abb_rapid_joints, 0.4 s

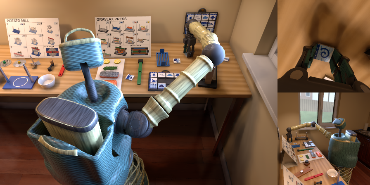R joints 123 33 48 74 -57 -78 79, 897 -293 21, 0 0 -100, -79 -62 0, 49. Torso joints 427. Base. Camera -516 -502 997, 64 29 -71, 38 -92 -4
MoveAbsJ [122.7,33.0,47.5,74.3,-57.2,-77.6,79.4], vmax, fine, tool0;
g_MoveTo 49.2;
Set_torso [427.1];
Set_base [0.0,0.0,0.0];

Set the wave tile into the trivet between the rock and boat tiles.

MoveAbsJ [124.6,33.8,49.1,74.9,-57.3,-80.5,70.4], vmax, fine, tool0;
g_MoveTo 39.4;
Set_torso [428.1];
